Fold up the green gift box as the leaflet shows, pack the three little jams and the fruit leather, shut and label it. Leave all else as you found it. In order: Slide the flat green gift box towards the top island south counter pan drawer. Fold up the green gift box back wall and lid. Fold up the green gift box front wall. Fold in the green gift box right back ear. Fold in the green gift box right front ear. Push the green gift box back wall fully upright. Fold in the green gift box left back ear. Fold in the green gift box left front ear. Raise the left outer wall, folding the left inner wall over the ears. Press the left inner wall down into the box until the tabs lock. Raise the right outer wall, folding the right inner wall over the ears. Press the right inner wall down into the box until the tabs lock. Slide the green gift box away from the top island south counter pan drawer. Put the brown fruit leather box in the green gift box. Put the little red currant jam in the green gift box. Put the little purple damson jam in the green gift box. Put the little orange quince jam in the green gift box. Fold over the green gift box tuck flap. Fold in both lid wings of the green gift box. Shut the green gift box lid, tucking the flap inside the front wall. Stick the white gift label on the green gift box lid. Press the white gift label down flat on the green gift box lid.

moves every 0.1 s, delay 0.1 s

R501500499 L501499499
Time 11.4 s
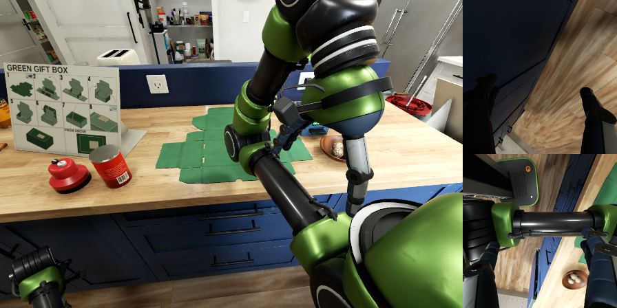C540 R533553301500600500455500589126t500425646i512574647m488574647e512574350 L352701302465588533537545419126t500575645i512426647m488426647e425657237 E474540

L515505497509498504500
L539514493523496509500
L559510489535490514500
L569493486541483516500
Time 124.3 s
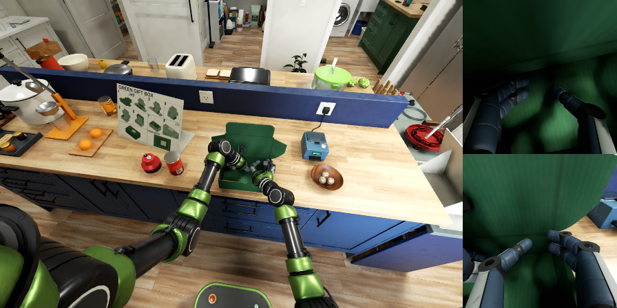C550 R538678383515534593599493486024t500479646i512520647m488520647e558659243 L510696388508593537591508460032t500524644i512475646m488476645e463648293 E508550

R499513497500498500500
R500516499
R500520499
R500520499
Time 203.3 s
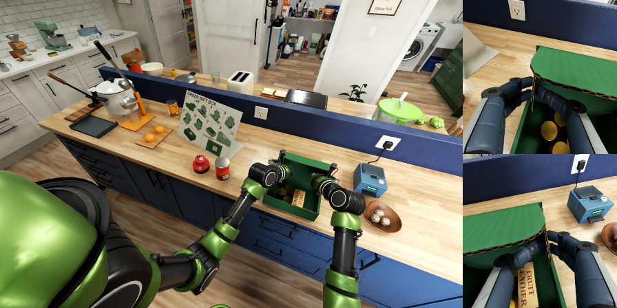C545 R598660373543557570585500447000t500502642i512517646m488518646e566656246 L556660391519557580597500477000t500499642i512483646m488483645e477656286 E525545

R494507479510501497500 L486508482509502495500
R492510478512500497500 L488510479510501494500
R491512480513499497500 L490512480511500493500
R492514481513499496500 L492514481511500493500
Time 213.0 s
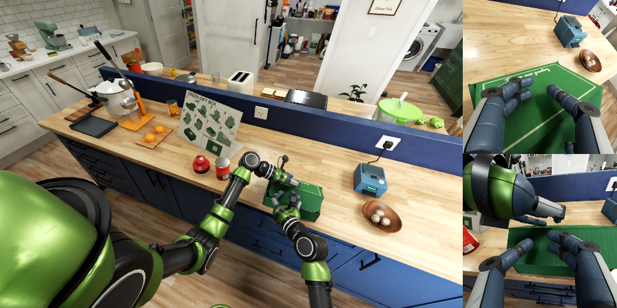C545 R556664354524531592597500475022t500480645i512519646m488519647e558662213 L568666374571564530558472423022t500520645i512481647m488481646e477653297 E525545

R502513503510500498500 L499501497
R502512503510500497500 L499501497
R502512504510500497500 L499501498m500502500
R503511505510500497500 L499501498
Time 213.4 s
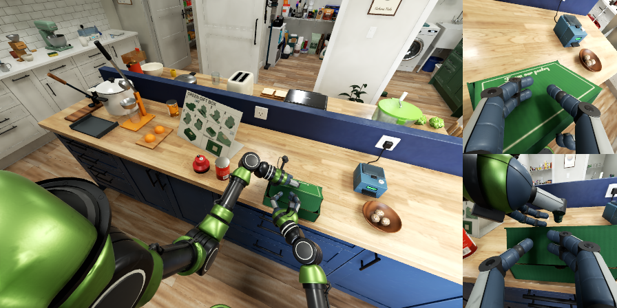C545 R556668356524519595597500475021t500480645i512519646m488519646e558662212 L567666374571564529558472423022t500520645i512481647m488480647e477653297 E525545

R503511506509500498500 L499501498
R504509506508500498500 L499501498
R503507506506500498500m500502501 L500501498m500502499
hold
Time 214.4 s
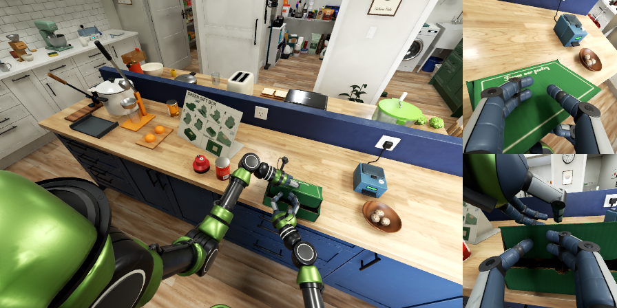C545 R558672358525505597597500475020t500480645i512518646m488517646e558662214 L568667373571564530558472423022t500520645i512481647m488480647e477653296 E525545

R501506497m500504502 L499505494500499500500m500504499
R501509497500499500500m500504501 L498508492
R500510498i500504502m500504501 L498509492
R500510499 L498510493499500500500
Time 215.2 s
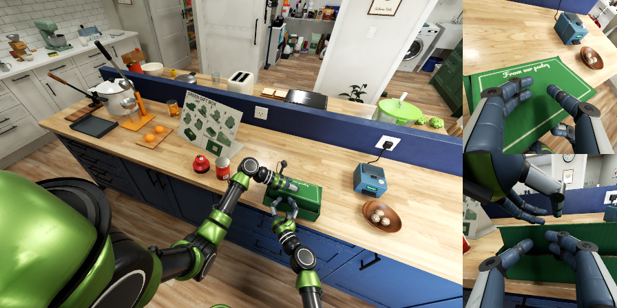C545 R558678355525505597597500475021t500480645i512517646m488521648e558662212 L567670371571563531558472423022t500520645i512481647m488480647e475654294 E525545

R494490482i500507502 L499510494m500505499
R499488477i500501500m500499500 L499510494
R505487474i500497499 L498511495
R514488473i500496499 L498511496m500501500
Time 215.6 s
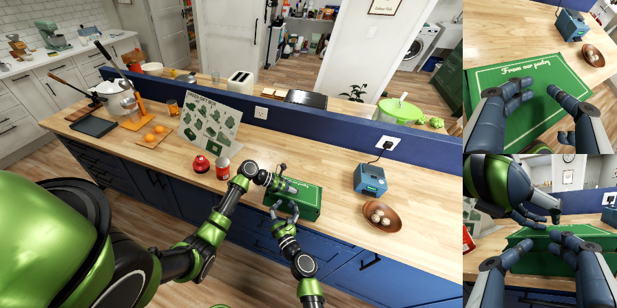C545 R556675349524505597597500476024t500480645i512523648m488520647e558661206 L566673370571564530558472424020t500520645i512481647m488484646e475655292 E525545

R520489475 L499512497
R525491479 L499511497m500499501
R526492482 L499511497m500498501
R519495488 L499509498
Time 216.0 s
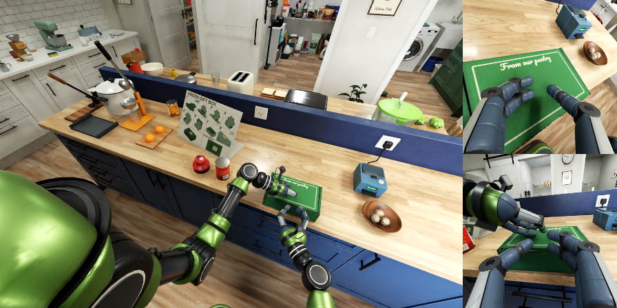C545 R563671342524505597597500476022t500480645i512520647m488519647e556660199 L566677369571564530558472424020t500520645i512481647m488484646e474655291 E525545

L499507499m500497501
L499504499
Lm500496501
Lm500495501
Lm500494502
R500499499 Lm500493502
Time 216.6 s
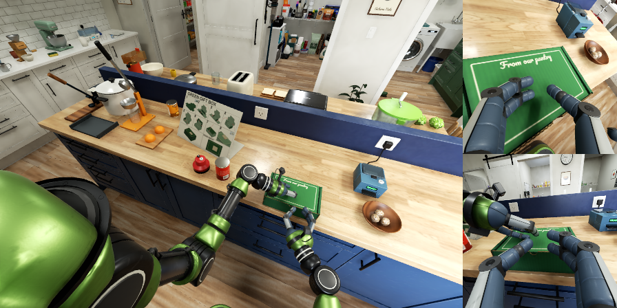C545 R567670340524505597597500476022t500480645i512520647m488519647e554660197 L566678369571564530558472424020t500520645i512481647m488485645e474655291 E525545

Lm500492502
R500498495496496504500i500498499m500499500 L499500499t500503500i500497500m500488502
R501496487489488511500t500504499i500496499m500496499 L499492499m500487502
R502494480481484517500t500502501i500496500m500497500 L498486499504500500500t500503500m500487503
R502493476473483518500t500502499i500498499m500498499 L498483499513500500500m500489502
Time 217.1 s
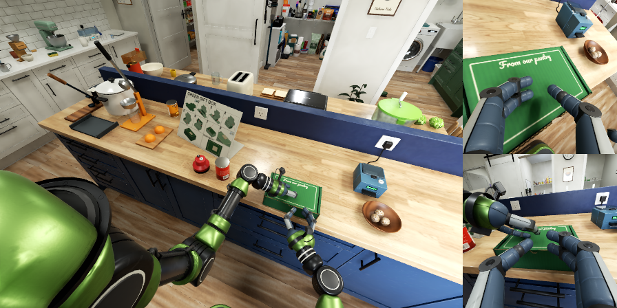C545 R567670339519510598598503480020t500481645i512518646m488518646e553659197 L566678369571564530558471424025t500522645i512480647m488480646e474655291 E525545

R501494475467487516500t500506498i500494499m500494499 L496485497523500500500m500501500
R501494475464493514500t500502500i500499500m500499500 L492489496533501500500m500505499
R502494476462499511500t500505499i500496499m500497499 L486492495539502501500m500506499
R501494478461505509500t500498502i500502501m500501501 L480494495543503503500m500504499
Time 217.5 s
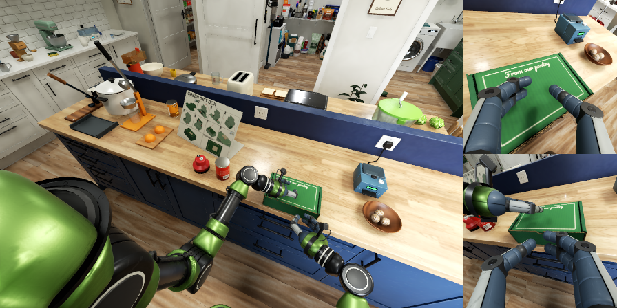C545 R567669330498544590598518493010t500486644i512513646m488514646e551660201 L565673369571556543558489419030t500523646i512479647m488474647e471657286 E525545

R500494480462510507500 L473495495543505505500
R499495482463515506500t500497501i500502501 L467496495543506507500
R499495483465520506500 L459496495542507510500
R499495483467523505500 L452496494542508512500
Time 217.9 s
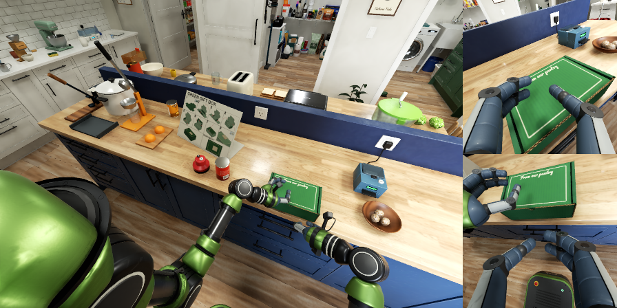C545 R568668323499578562595520476013t500484646i512515646m488515647e555661210 L557671368571534562553532422028t500523646i512478647m488477647e464661274 E525545

R499495484469526505500 L444497494540509514500
R499496484471528504500 L436497493539511516500
R499497488477525504500 L430498493537511518500
R499498492486516502500 L427498493534512519500
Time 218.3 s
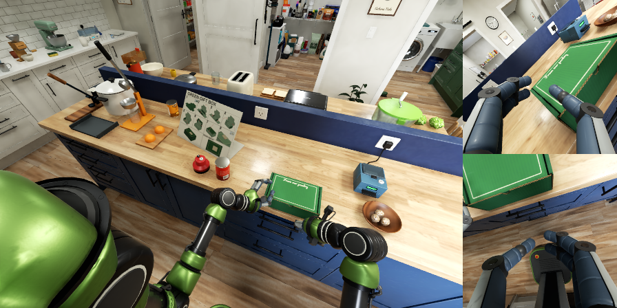C545 R568667317508596528583510444014t500484645i512515647m488515647e559661221 L539669366574514566537573442028t500523646i512478647m488477647e457662261 E525545

L426498493530512519500
R499499498 L425498493527512518500
L425498493524512518500
L425498493521512518500
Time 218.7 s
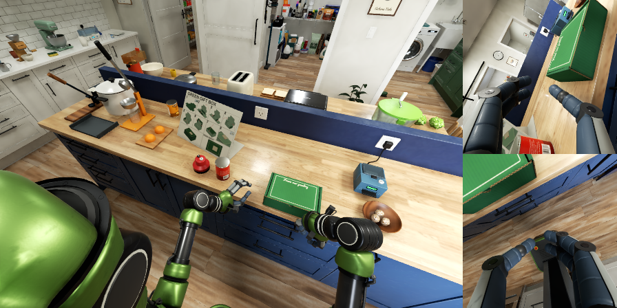C545 R568667315509598515574503433014t500484645i512515647m488515647e560661225 L515669364581508558512595470028t500523646i512478647m488477647e456661252 E525545

L425498493518511518500
L424498494516511517500
L424498494515511516500
L424498494513512516500
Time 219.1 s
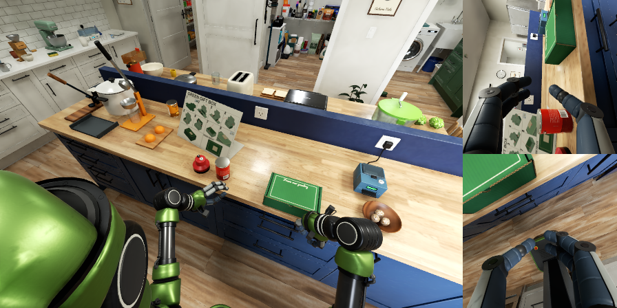C545 R568667315509598515574503433014t500484645i512515647m488515647e560661226 L489668361586513549489599492028t500523646i512478647m488478646e459661252 E525545

L437499494510510513500
L460499496506506509500
hold
hold
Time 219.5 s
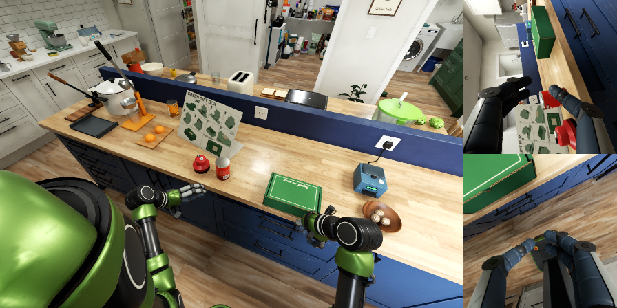C545 R568667315509598515574503433014t500484645i512515647m488515647e560661225 L468668359588522541473596507028t500523646i512478647m488478646e459662259 E525545

hold
hold
hold
hold
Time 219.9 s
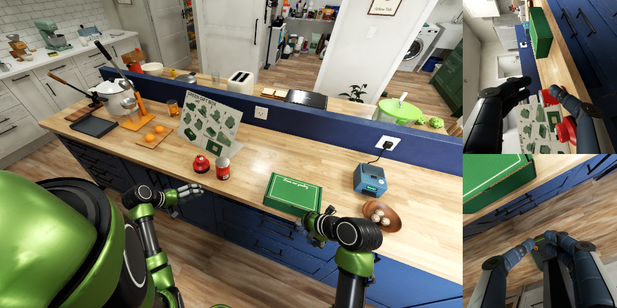C545 R568667315509598515574503433014t500484645i512515647m488515647e560661225 L467668359588523541472596508028t500523646i512478647m488478646e459662260 E525545

hold
B501503500
L500499499 B501506500
B502510500
B502513501
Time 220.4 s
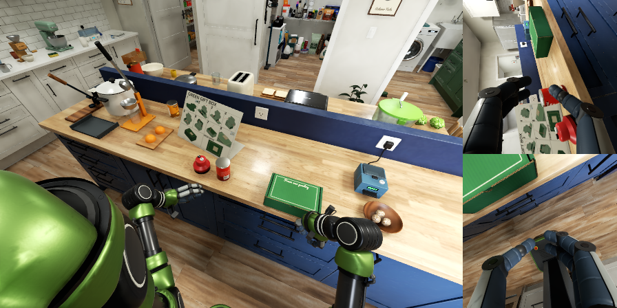C545 R568667315509598515574503433014t500484645i512515647m488515647e560661226 L467668359588523541472596508028t500523646i512478647m488478646e458662260 E525545

B503516501
B503519501
B504522501
B504525501
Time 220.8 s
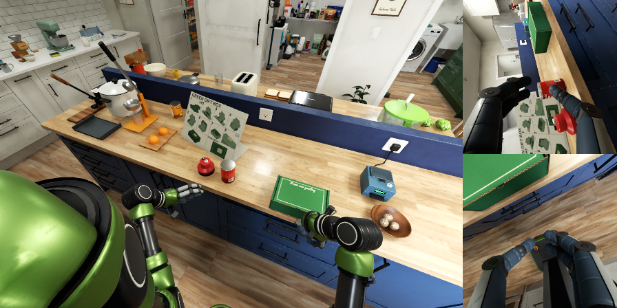C545 R568667315509598515574503433014t500484645i512515647m488515647e561661225 L467668359588523541472596508028t500523646i512478647m488478646e459662259 E525545

B505528501
B506531501
B506534502
B506537502
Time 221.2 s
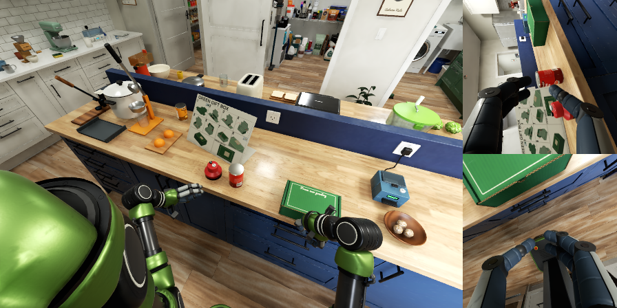C545 R568667315509598515574503433014t500484645i512515647m488515647e561661225 L467668359588523541472596508028t500523646i512478647m488478646e460662259 E525545

B507540502
B508542502
B508545502
B508547502
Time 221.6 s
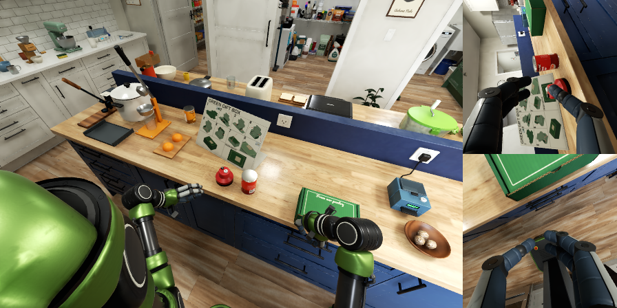C545 R568667315509598515574503433014t500484645i512515647m488515647e562661224 L467668359588523541472596508028t500523646i512478647m488478646e460662259 E525545

B508550502
B509552503
B510554503
B510556503
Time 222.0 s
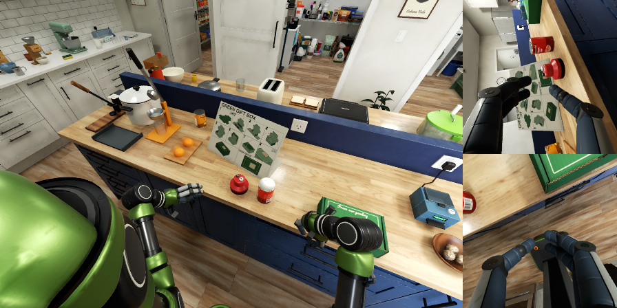C545 R568667315509598515574503433014t500484645i512515647m488515647e562661224 L467668359588523541472596508028t500523646i512478647m488478646e461662258 E525545

B510558502
B510560503
B511562503
B511563503
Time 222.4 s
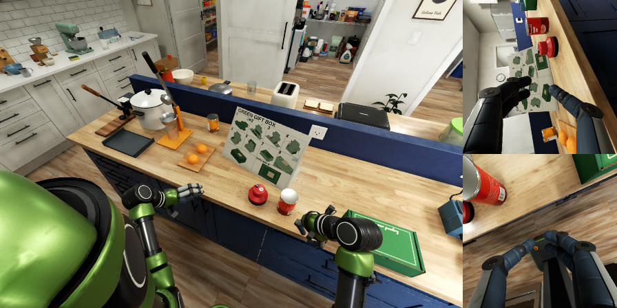C545 R568667315509598515574503433014t500484645i512515647m488515647e563661223 L467668359588523541472596508028t500523646i512478647m488478646e461662258 E525545

B511565503
B511566503
B512567503
B512568503
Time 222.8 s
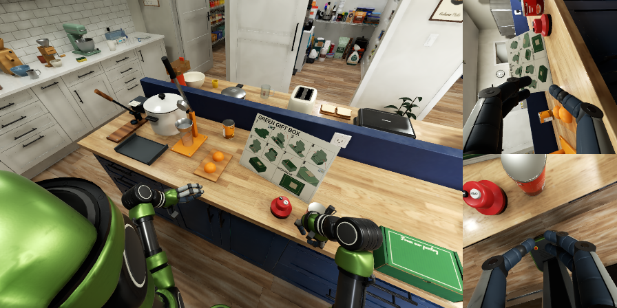C545 R568667315509598515574503433014t500484645i512515647m488515647e563661223 L467668359588523541472596508028t500523646i512478647m488478646e462662258 E525545

B512569503
B512570503
B513571504
B513571504
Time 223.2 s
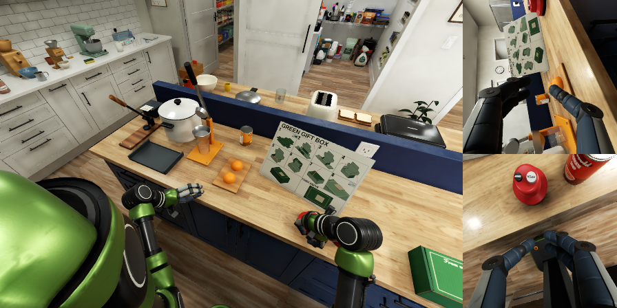C545 R568667315509598515574503433014t500484645i512515647m488515647e563661223 L467668359588523541472596508028t500523646i512478647m488478646e462662258 E525545

B512571503
B512571503
B512572503
B513571504
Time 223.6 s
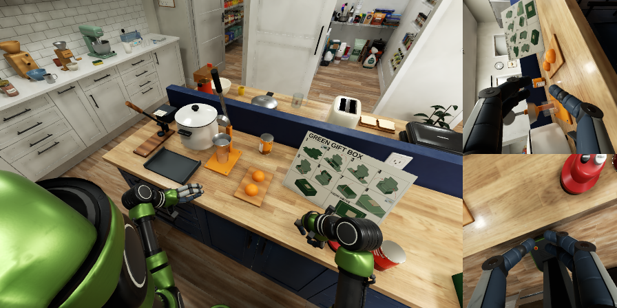C545 R568667315509598515574503433014t500484645i512515647m488515647e563661223 L467668359588523541472596508028t500523646i512478647m488478646e462662257 E525545

B513571503
B512571503
B512570503
B512569504
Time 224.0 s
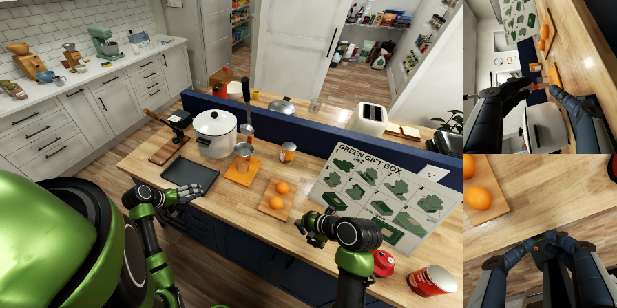C545 R568667315509598515574503433014t500484645i512515647m488515647e563661223 L467668359588523541472596508028t500523646i512478647m488478646e462662257 E525545

B512568503
B512568503
B512567503
B511565503
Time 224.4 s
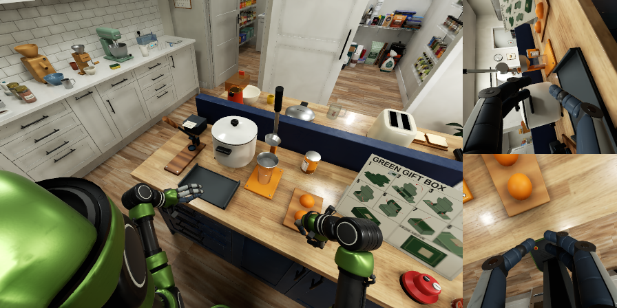C545 R568667315509598515574503433014t500484645i512515647m488515647e563661223 L467668359588523541472596508028t500523646i512478647m488478646e462662258 E525545

B511563503
B511562503
B510561503
B510559503
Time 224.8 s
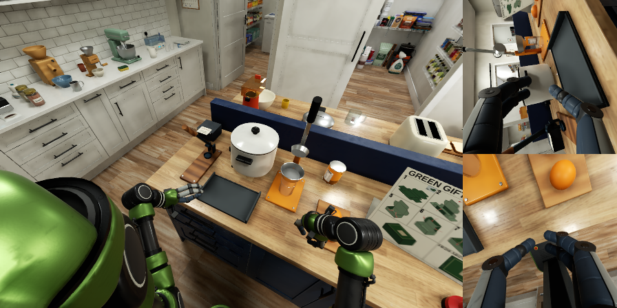C545 R568667315509598515574503433014t500484645i512515647m488515647e563661223 L467668359588523541472596508028t500523646i512478647m488478646e462662258 E525545

B510557503
B510554503
B509552502
B509550502
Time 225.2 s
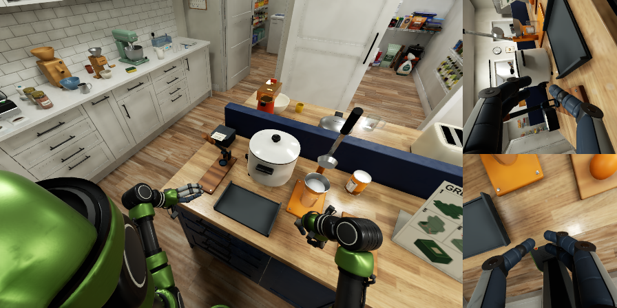C545 R568667315509598515574503433014t500484645i512515647m488515647e563661223 L467668359588522541472596508028t500523646i512478647m488478646e461662258 E525545

B508548502
B508546502
B508543502
B507540502
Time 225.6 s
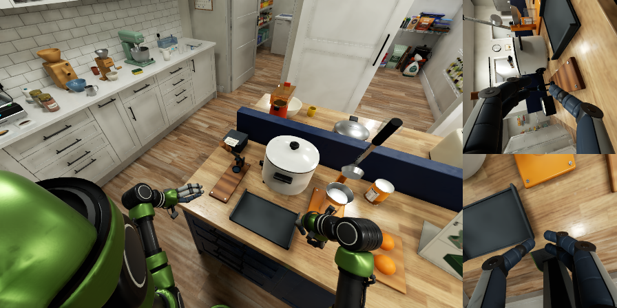C545 R568667315509598515574503433014t500484645i512515647m488515647e562661224 L467668359588522541472596508028t500523646i512478647m488478646e461662258 E525545

B506538502
B506535502
B506532501
B505529501
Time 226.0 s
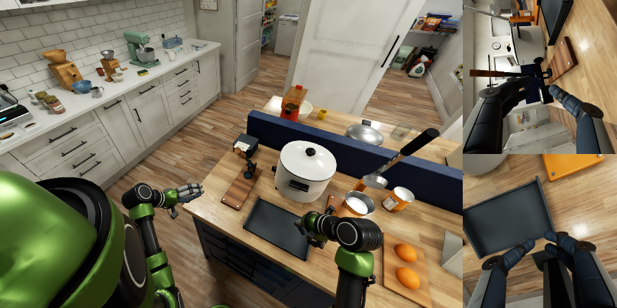C545 R568667315509598515574503433014t500484645i512515647m488515647e562661224 L467668359588522541472596508028t500523646i512478647m488478646e460662259 E525545

B505526501
B504523502
B503520501
B503517501
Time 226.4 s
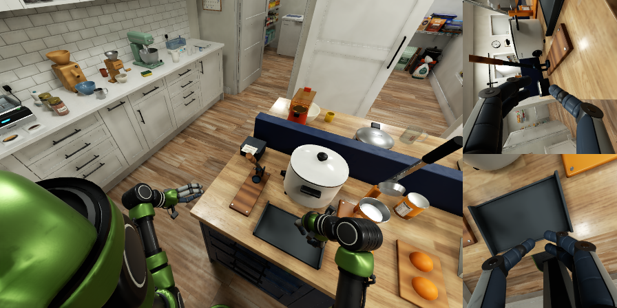C545 R568667315509598515574503433014t500484645i512515647m488515647e561661224 L467668359588523541472596508028t500523646i512478647m488478646e460662259 E525545

B503513500
B502510500
B501507500
B501504501
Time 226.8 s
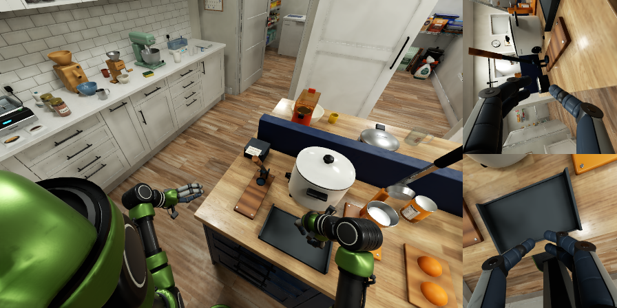C545 R568667315509598515574503433014t500484645i512515647m488515647e561661225 L467668359588523541472596508028t500523646i512478647m488478646e459662259 E525545

hold
hold
hold
L513499519498499501500
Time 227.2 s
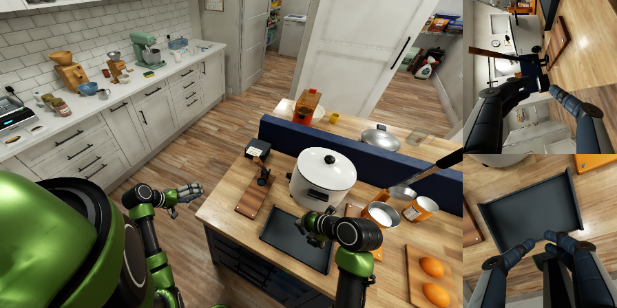C545 R568667315509598515574503433014t500484645i512515647m488515647e560661225 L467668359588523541472596508028t500523646i512478647m488478646e459662260 E525545

L525499540496497502500
L535499556494496502500
L538499561493495502500
L539498562493495503500
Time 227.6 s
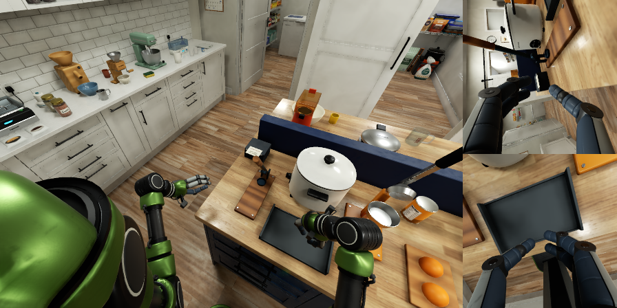C545 R568667315509598515574503433014t500484645i512515647m488515647e560661226 L475668372587526542470595502028t500523646i512478647m488478646e456661267 E525545

L539497561493495503500
L539497561493495503500
L539497561493495503500
L539498561493495503500
